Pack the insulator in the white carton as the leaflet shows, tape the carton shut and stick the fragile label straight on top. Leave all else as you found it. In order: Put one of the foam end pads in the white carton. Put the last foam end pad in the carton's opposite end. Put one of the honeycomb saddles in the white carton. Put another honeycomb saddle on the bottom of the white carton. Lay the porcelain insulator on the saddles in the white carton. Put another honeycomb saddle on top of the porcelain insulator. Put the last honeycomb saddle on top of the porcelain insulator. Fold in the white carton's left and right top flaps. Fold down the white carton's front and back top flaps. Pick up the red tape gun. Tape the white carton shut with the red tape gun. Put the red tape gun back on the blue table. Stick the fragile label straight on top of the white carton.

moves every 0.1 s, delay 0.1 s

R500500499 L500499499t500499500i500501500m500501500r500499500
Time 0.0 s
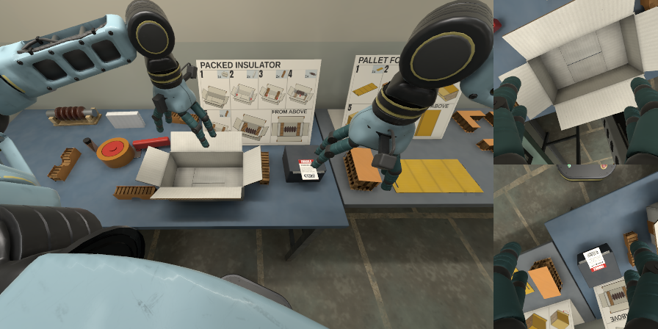C554 R551581310500600500408500539112t519434631i519566631m481566631r481434631e607537258 L461590344500600500592500461112t519566631i519434631m481434631r481566631e394546308 E523554

L493500497500502500500t500488500i500512500m500512500r500488500
L483501495500504500500
R501499498 L466502492500508500500t500489500i500511500m500511500r500489500
L449502489500511500500t500489500i500511500m500511500r500489500
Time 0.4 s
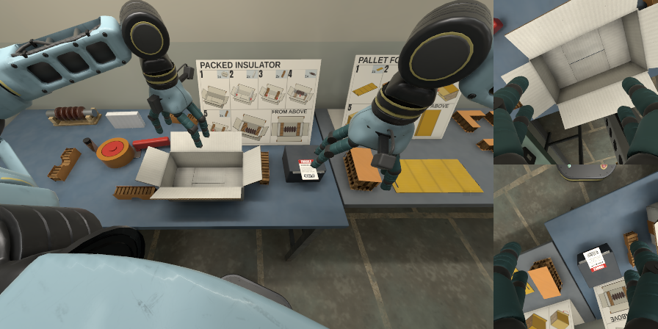C554 R551581310500600500408500539112t519434631i519566631m481566631r481434631e607537258 L456590343500600500590499457093t519554631i519445631m481445631r481555631e391548304 E523554

R500499498 L435503486500514500500t500489500i500511500m500511500r500489500
L427504484500516501500t500489500i500511500m500511500r500489500
L424505483500517501500t500489500i500511500m500511500r500489500
L423505483500517501500t500489500i500511500m500511500r500489500
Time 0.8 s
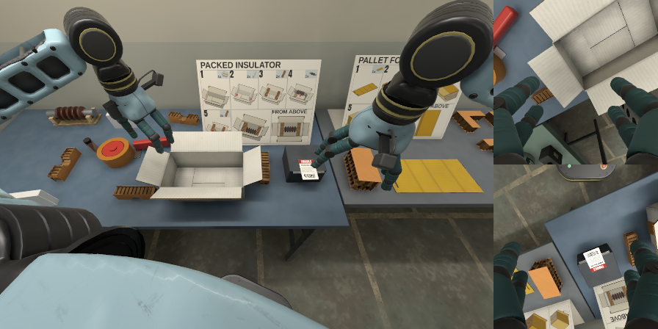C554 R551581310500600500408500539112t519434631i519566631m481566631r481434631e607537259 L434591339501600500581499442069t519542631i519456631m481456631r481544631e381556286 E523554

L423505483500517501500t500489500i500511500m500511500r500489500e488514441
L422505483500518501500t500488500i500511500m500511500r500489500e492499443
L422505483500518501500t500495500i500511500m500511500r500489500e495484445
L421504483500518502500t500495500i500505500m500505500r500495500e498478451
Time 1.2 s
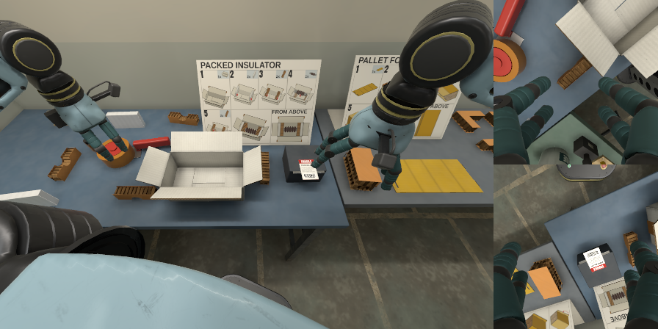C554 R551581310500600500408500539112t519434631i519566631m481566631r481434631e607537259 L408594334502600500568499427044t519529632i519469632m481469632r481531632e378558266 E523554

L421502484500517502500t500499499
L421502484500517502500t500493498i500508498m500508498r500492498
L421503484500518502500t500498499i500503499m500503499r500497499
L421504484500518501500t500495499i500509498m500509498r500492498
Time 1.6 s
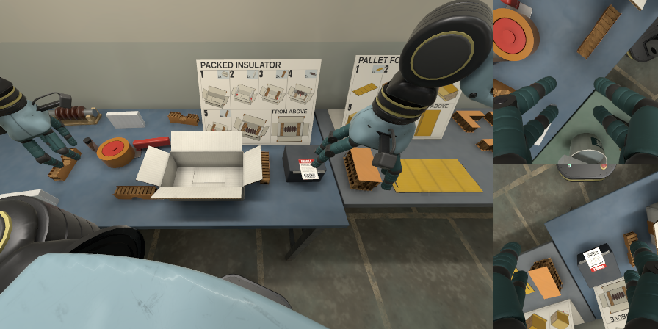C554 R551581310500600500408500539112t519434631i519566631m481566631r481434631e607537259 L382595330501600500552499415033t519524630i519475631m481475631r481525631e378554255 E523554

L422506483500518501500t500502501i500499500m500499500r500501500
L422508483500517501500e500500497
L424515483501517501500r500503501e499502502
L427524485501517501500e498503509
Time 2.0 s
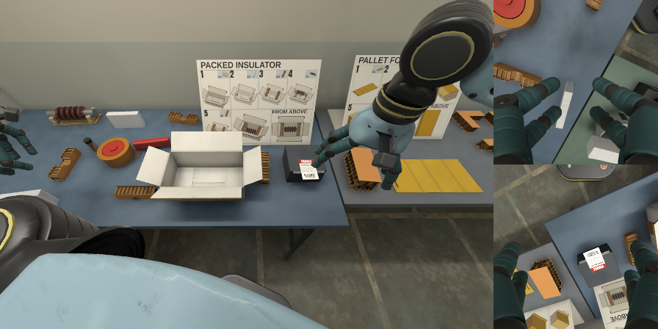C554 R551581310500600500408500539112t519434631i519566631m481566631r481434631e608537259 L356598325502600500534499406035t519526631i519475631m481475631r481525631e379553253 E523554

Re499500501 L435535486500515502500e498506513
L444544488500513502500
L457544490500510502500
L470539493500508502500
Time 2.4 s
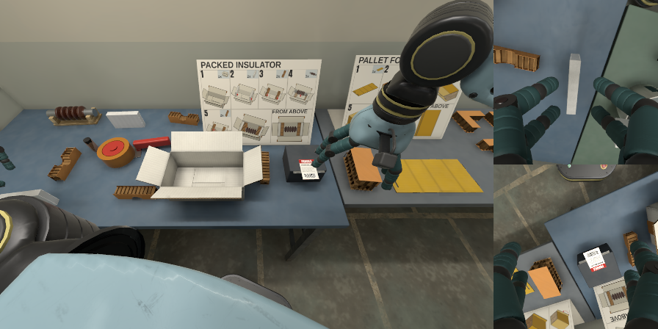C554 R552581310500600500408500539112t519434631i519566631m481566631r481434631e608537259 L337611321502600500519499402036t519526631i519474631m481474631r481526631e378555257 E523554

L482527496
hold
hold
hold
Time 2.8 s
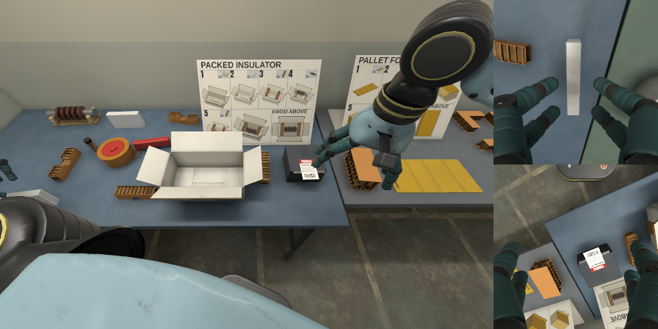C554 R552581310500600500408500539112t519434631i519566631m481566631r481434631e608537259 L332618321500600500515499401036t519526631i519474631m481474631r481526631e378557260 E523554

hold
hold
hold
L501499498
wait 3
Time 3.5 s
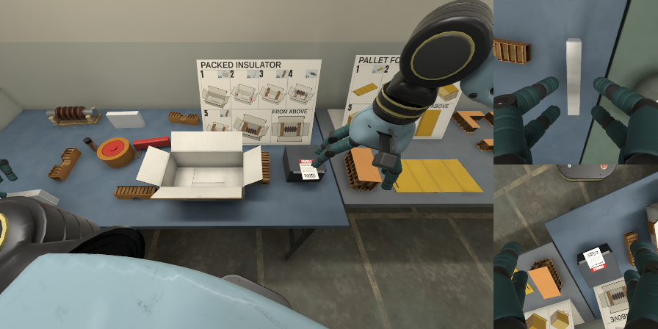C554 R552581310500600500408500539112t519434631i519566631m481566631r481434631e608537259 L332618321500600500515500401036t519526631i519474631m481474631r481526631e378557259 E523554

L500508499t500499500i500501500m500501500r500498500
L498518499501500500500t500496499i500506499m500506499r500493499
L497528500t500499500i500499500m500499500r500499500
L496533500i500500501m500500501
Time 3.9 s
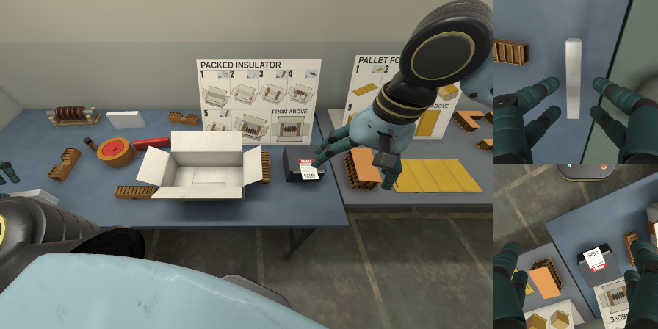C554 R552581310500600500408500539112t519434631i519566631m481566631r481434631e608537259 L331623321500600500515500401031t519524631i519477630m481477630r481523631e378558260 E523554

L497531500i500498501m500498501
L498525499t500495500i500505500m500505500r500494500
L500514499t500498500i500502500m500502500r500498500
Lt500495499i500507498m500507498r500493498
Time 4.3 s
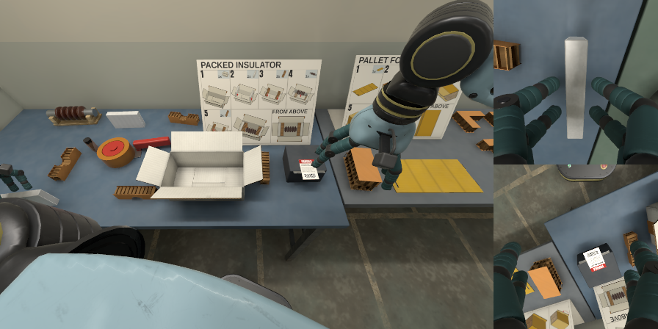C554 R552581310500600500408500539112t519434631i519566631m481566631r481434631e608537259 L330632321500600500515500401028t519522631i519477631m481477631r481521631e378560263 E523554

Lt500495500i500505500m500505500r500495500
hold
Li500503501m500503501
L500500499t500496500i500504500m500504500r500496500
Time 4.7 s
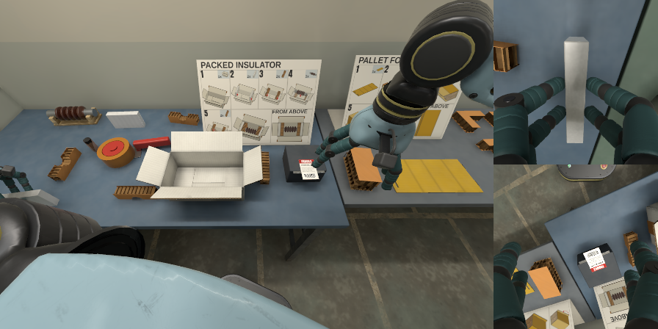C554 R552581310500600500408500539112t519434631i519566631m481566631r481434631e608537259 L330632321500600500515500401019t519517631i519482631m481482631r481517631e378561263 E523554

Lt500498500i500502500m500502500r500499500
Lt500496499i500505498m500505498r500494498
Lt500495499i500507498m500507498r500493498
L501498498
L501489498
L502479499500501500500t500496498i500507498m500507498r500493498
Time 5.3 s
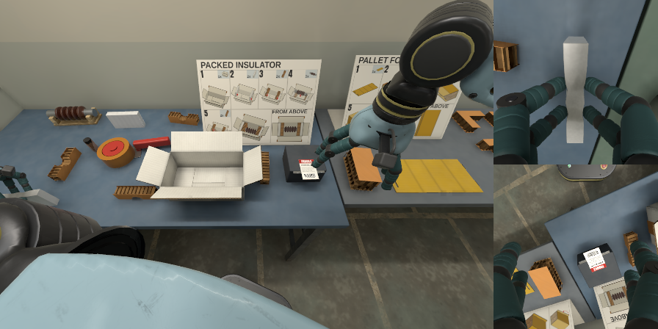C554 R552581310500600500408500539112t519434631i519566631m481566631r481434631e608537259 L330632321500600500515500401016t519516631i519483631m481483631r481516631e378560263 E523554

L509468500500505500500
L519461502501510500500
L531454503501516501500
L542448505502522502500t500495499e502490475
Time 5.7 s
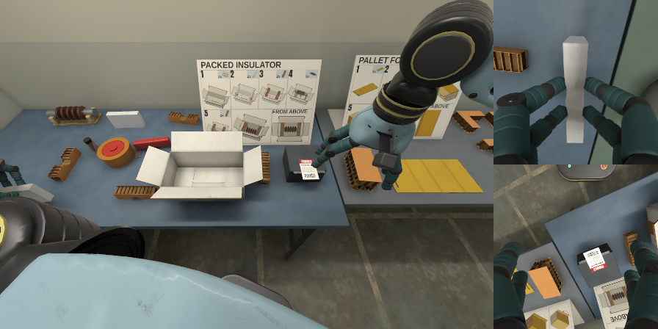C554 R552581310500600500408500539112t519434631i519566631m481566631r481434631e608537259 L335620322500600501506501400016t518516631i519483631m481483631r481516631e378557258 E523554

L549445506502526502500e503491476
L553444507502528502500e503494481
L558449507501529502500
L562455508501530502500
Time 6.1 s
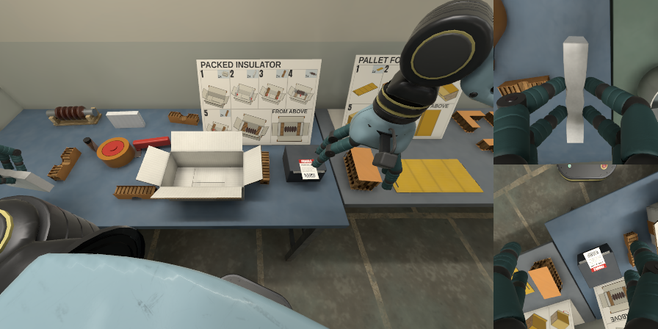C554 R552581310500600500408500539112t519434631i519566631m481566631r481434631e607537259 L349604324497600504480503402016t518515631i519483631m481483631r481516631e379555251 E523554

L568466509500530502500
L572475510500530502500
L576486511500530503500e498500506
L578493511501529503500e497502512
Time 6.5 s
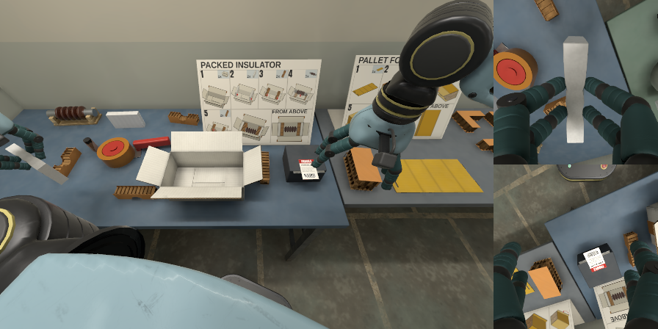C554 R551581310500600500408500539112t519434631i519566631m481566631r481434631e607537259 L374593328494600506445502417016t518515631i519483631m481483631r481516631e379553249 E523554

L578498511501529503500e497502518
L578499511500529502500e496500526
L578499511500529502500e496499535
L579499511500529503500e497498544
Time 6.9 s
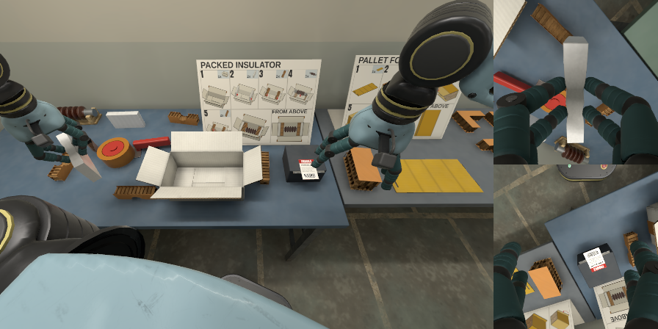C554 R551581310500600500408500539112t519434631i519566631m481566631r481434631e607537259 L400592332492599508421499439016t518515631i519483631m481483631r481516631e378553257 E523554

L579499511500528503500e498499550
L579500511501528503500
L579500511501528502500
L577501510500528503500
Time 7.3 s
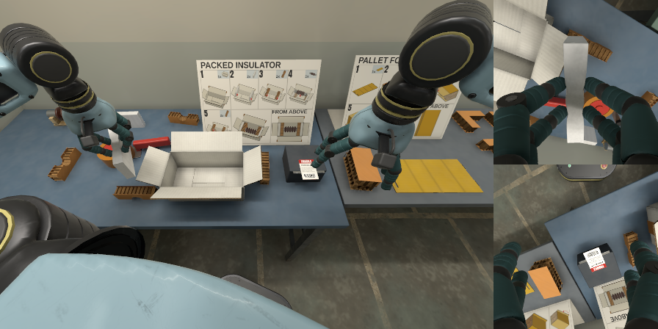C554 R551581310500600500408500539112t519434631i519566631m481566631r481434631e607537259 L422592335491599511407495463016t518515631i519483631m481483631r481516631e378552270 E523554

L572507509500527503500
L564515508500525502500
L546522505500519501500
L527525502500512500500
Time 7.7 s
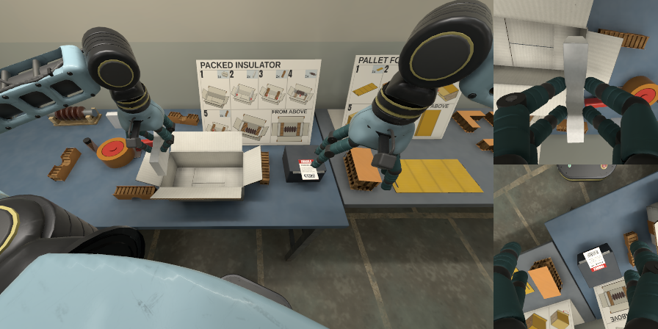C554 R551581310500600500408500539112t519434631i519566631m481566631r481434631e607537258 L446596339491599513401491494016t518515631i519483631m481483631r481516631e385552294 E523554

L512519499
hold
L502503498501501500500
L501500499
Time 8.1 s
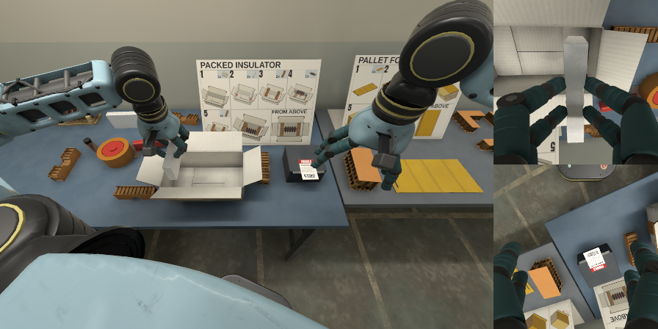C554 R551581310500600500408500539112t519434631i519566631m481566631r481434631e607537259 L449601339491599514400491499016t518515631i519483631m481483631r481516631e386553297 E523554

hold
hold
R510505500499501501500t500512500i500488500m500488500r500512500 L499506498502500500500
R521512501497502501500 L497513497503500501500
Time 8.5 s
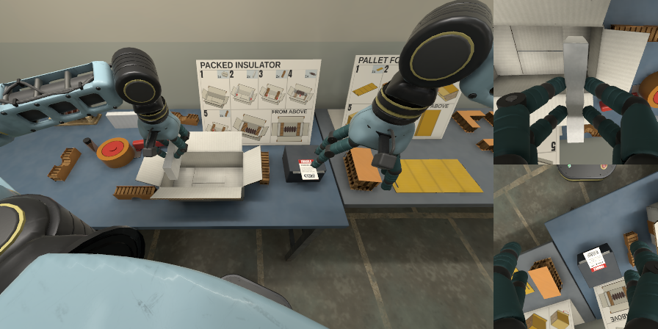C554 R552582310500600500408500540112t519436631i519564631m481564631r481436631e607537258 L449602339491599515400491499016t518515631i519483631m481483631r481516631e386553296 E523554

R538521503494504502500t500511500i500489500m500489500r500511500 L496518496504500501500
R551528505492505503500t500510499i500490499m500490499r500510499 L497518495504500501500
R561534507491506503500t500511500i500490500m500490500r500510500 L498515495500500501500
R565537507490506503500t500511500i500489500m500489500r500511500 L499513496495500500500
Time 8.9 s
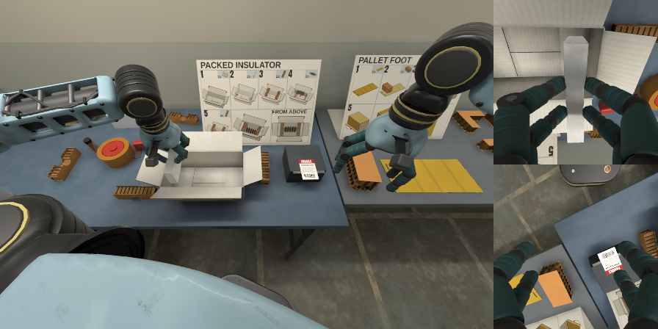C554 R564588311497600493410500543085t519450631i519551631m481551631r481449631e611541255 L448607338490598519400490499016t518515631i519483631m481483631r481516631e385553295 E523554

R565537507490506503500t500512500i500489500m500489500r500511500e508516491 L499515501490500500500
R562535507490506503500t500511500i500489500m500489500r500511500 L499519505488500500500
R552529505492505502500t500511500i500489500m500489500r500511500 L499526505490500500500
R539522504494504501500t500505500i500490500m500490500r500510500 L498532504494500500500
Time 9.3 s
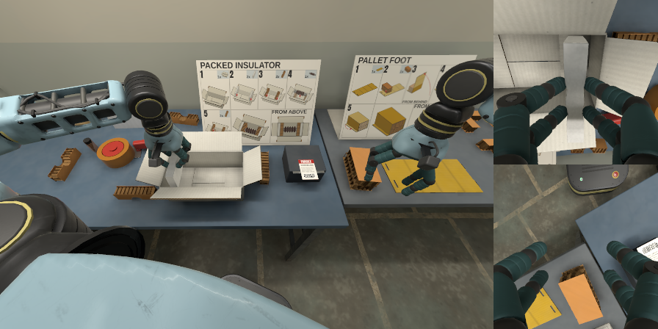C554 R584601314491598481413502549059t519464631i519539631m481539631r481461631e614548251 L447613339490599508400490500016t518515631i519483631m481483631r481516631e386554297 E523554

R523513501t500504500i500495500m500495500r500505500 L498537501
L497537499
Rt500506499i500493499m500493499r500507499 L497531498500500500500
Rt500501500i500498500m500498500r500502500 L497523499
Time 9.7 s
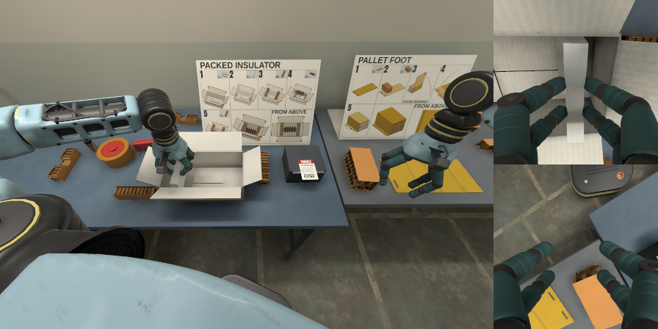C554 R592605314490597478414503552046t519470631i519532631m481532631r481468631e614550251 L447626340490599504401490500016t518515631i519483631m481483631r481516631e387556299 E523554

L498514499t500499499i500504499m500504499r500497499
Lt500504500i500498500m500498500r500503500
Ri500501500m500501500r500499500 Lt500507500i500494500m500494500r500507500
R500499499t500499500 Lt500507500i500494500m500494500r500507500
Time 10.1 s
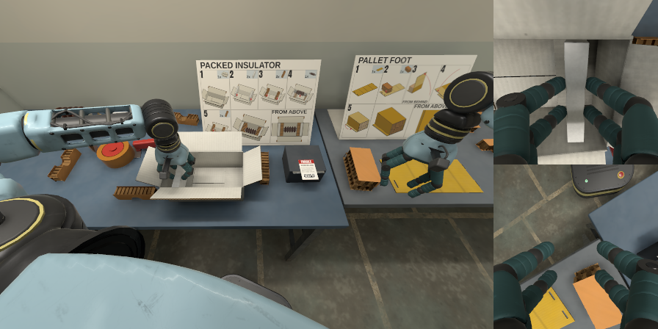C554 R592605314490597478414503552044t519470631i519530631m481530631r481470631e614550251 L446630340490599504401490500022t518519631i519481631m481481631r481518631e388557299 E523554

Lt500505500i500495500r500506500
Lt500502500r500503500
Li500499500r500501500
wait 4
L500498499
L501490499
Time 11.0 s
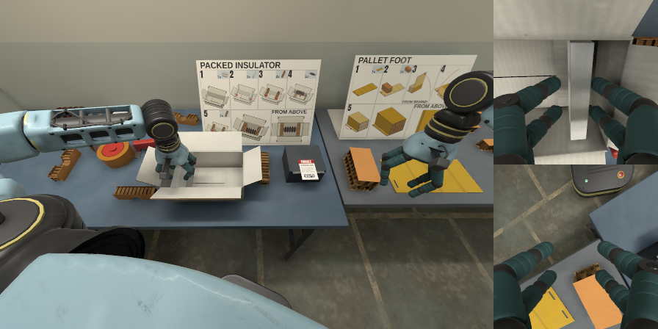C554 R592605314490597478414503552045t519469631i519531631m481531631r481469631e614550251 L446630340490599504401490500031t518524631i519476631m481476631r481524631e387557299 E523554

L502480499t500503500i500497500m500497500r500503500
L504468499500498500500
L505460499500495500500
L505460499501484499500
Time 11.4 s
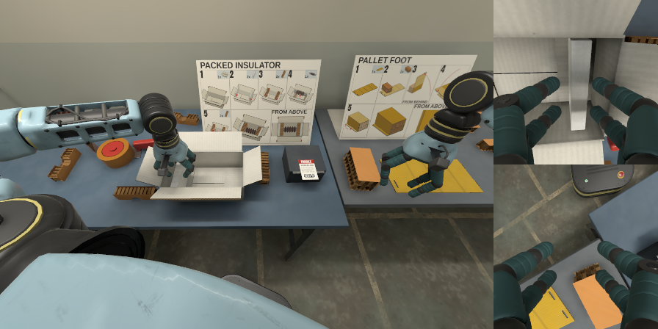C554 R592605314490597478414503552045t519469631i519531631m481531631r481469631e614550251 L447623340490599504400490499035t518526631i519474631m481474631r481526631e387555299 E523554

L503463499502472497500
L501468499502462496500
L498472500502458496500
L494477503502457496500
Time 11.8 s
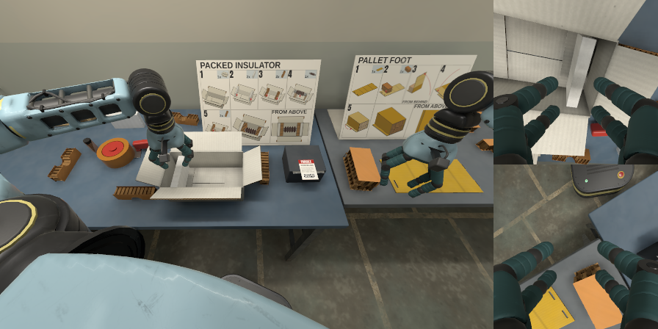C554 R592605314490597478414503552045t519469631i519531631m481531631r481469631e614550251 L448611340492600503406493468037t518527631i519474631m481474631r481527631e386554298 E523554

L490482506501457496500
L485488509501457497500
L481493511501457497500
L478496513501457497500
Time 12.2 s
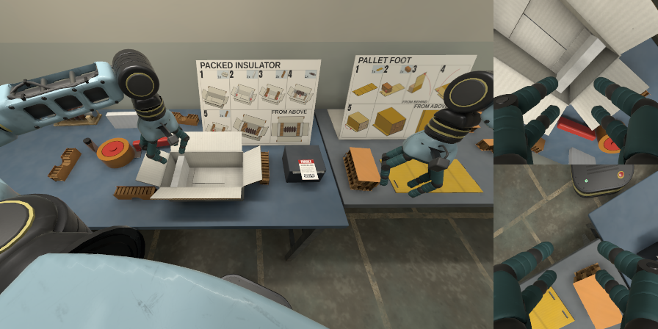C554 R592605314490597478414503552045t519469631i519531631m481531631r481469631e614550251 L445605342495600501432498427037t518527631i519474631m481473631r481527631e385553296 E523554

L477498514501457497500
L477499514500459497500
L478499514500461497500
L481499511501467498500e497502495
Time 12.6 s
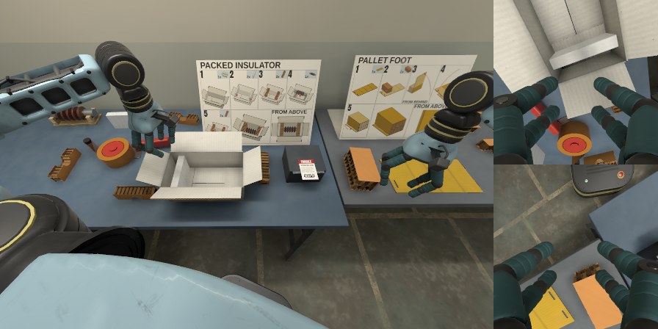C554 R592605314490597478414503552045t519469631i519531631m481531631r481469631e614550251 L437605347498600500475499403037t518527631i519474631m481473631r481527631e384552293 E523554

L486500508501475499500
L491500504501485499500
hold
L499499500
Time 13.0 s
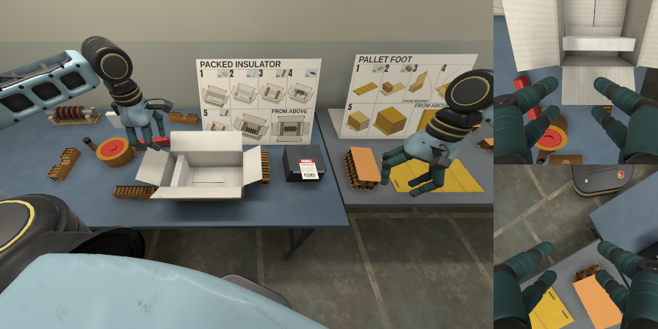C554 R592604314490597478414503552045t519469631i519531631m481531631r481469631e614550251 L432604350500600500502500400037t518527631i519474631m481473631r481527631e383552291 E523554

hold
hold
hold
hold
R500499498
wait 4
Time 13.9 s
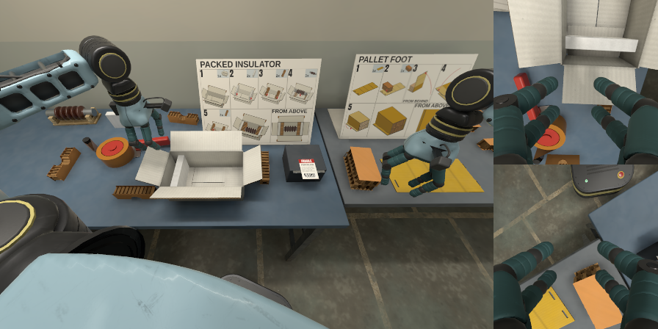C554 R592604314490597478414503552045t519469631i519531631m481531631r481469631e614550251 L432604350500600500503500400037t518527631i519474631m481473631r481527631e383552291 E523554

B502506500
B505517500
B509529500
B513539500
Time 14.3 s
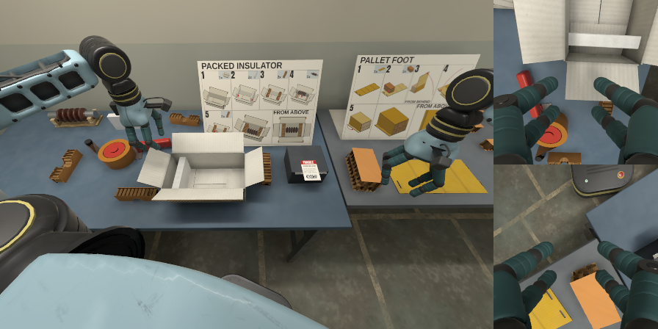C554 R592604315490597478414503552045t519469631i519531631m481531631r481469631e612550253 L432603351500600501503501400037t518527631i519474631m481473631r481527631e381552293 E523554

B516548500
B517555500
B518559500
B519559500
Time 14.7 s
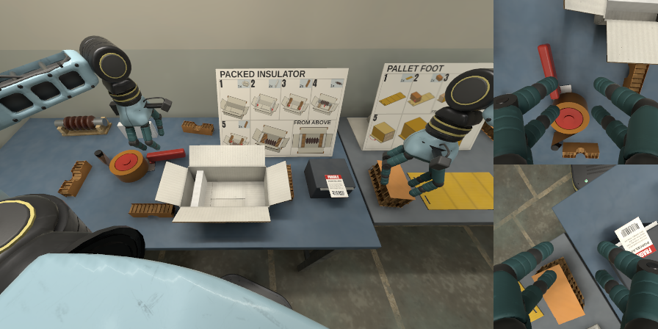C554 R592604314490597478414503552045t519469631i519531631m481531631r481469631e614550251 L432604350500600500503500400037t518527631i519474631m481473631r481527631e383552291 E523554

B518558500
R501500498 B517554500
B515549500
B513540500
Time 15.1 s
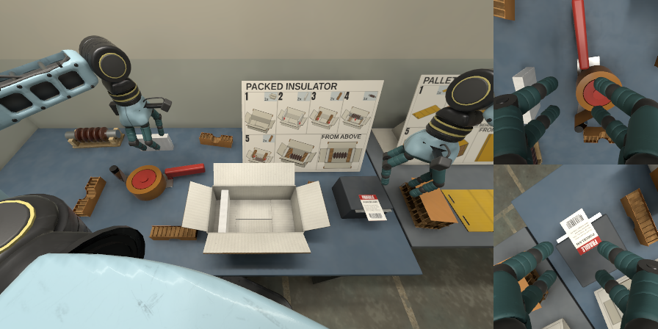C555 R593604314491597478414504552045t519469631i519531631m481531631r481469631e615550250 L433605350501600500503500400037t518527631i519474631m481473631r481527631e384552290 E523554

B509530500
B506518500
hold
hold
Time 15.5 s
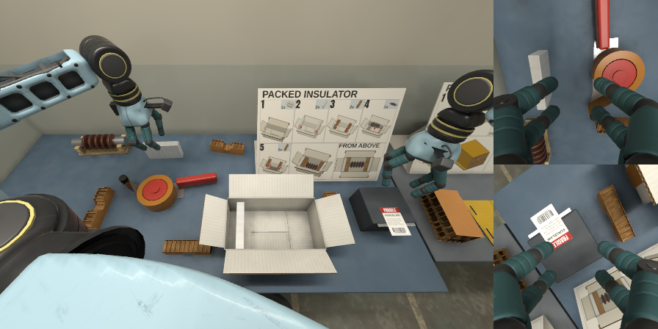C555 R593604313491597478414504552045t519469631i519531631m481531631r481469631e616550250 L433604350501600500503500400037t518527631i519474631m481473631r481527631e384552290 E523554

hold
hold
hold
hold
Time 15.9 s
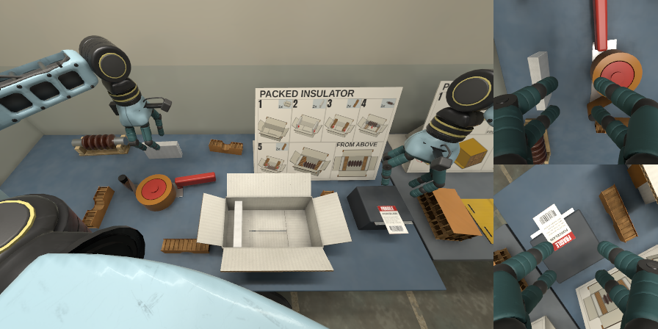C554 R592604314490597478414503552045t519469631i519531631m481531631r481469631e614550251 L432604350500600500503500400037t518527631i519474631m481473631r481527631e383552291 E523554

hold
hold
L501499499
L498503505
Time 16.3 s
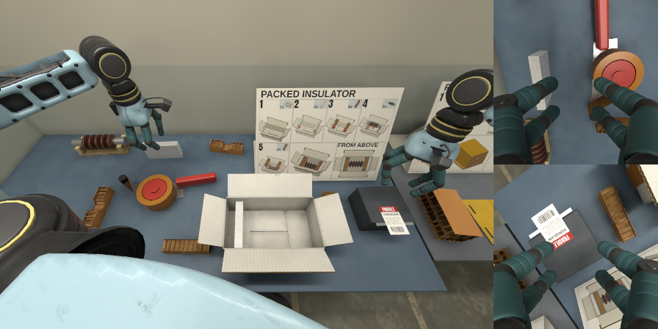C554 R592604314490597478414503552045t519469631i519531631m481531631r481469631e614550251 L432604350500600500503500400037t518527631i519474631m481473631r481527631e383552291 E523554

L494508513
L490515523
L487520531
L486524535
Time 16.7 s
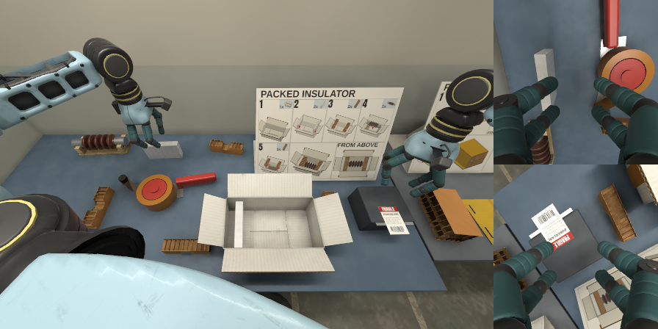C554 R592604314490597478414503552045t519469631i519531631m481531631r481469631e614550251 L430608357501600500503500400037t518527631i519474631m481473631r481527631e385553295 E523554

L485524536501499501500
L487520530
L490515523
L494508513
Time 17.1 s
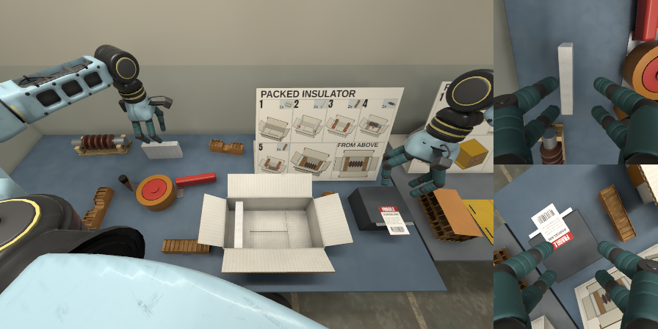C554 R592604314490597478414503552045t519469631i519531631m481531631r481469631e614550251 L425616368500600500504500400037t518527631i519474631m481473631r481527631e388555301 E523554

hold
hold
L500500499
hold
hold
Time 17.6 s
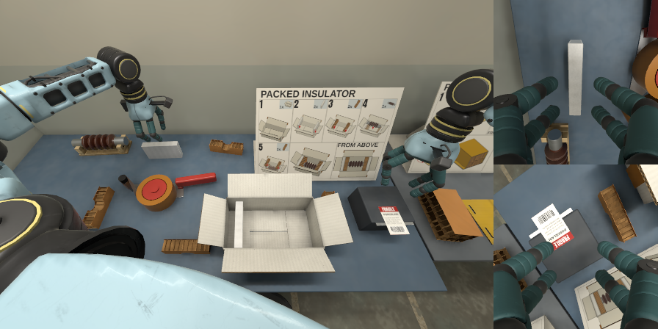C554 R592604314490597478414503552045t519469631i519531631m481531631r481469631e614550251 L425617370500600500504500400037t518527631i519474631m481473631r481527631e389556302 E523554

hold
L499508499t500499500i500502500m500502500r500498500
L497518499i500501500m500501500r500499500
L495529499499500500500
L495534499
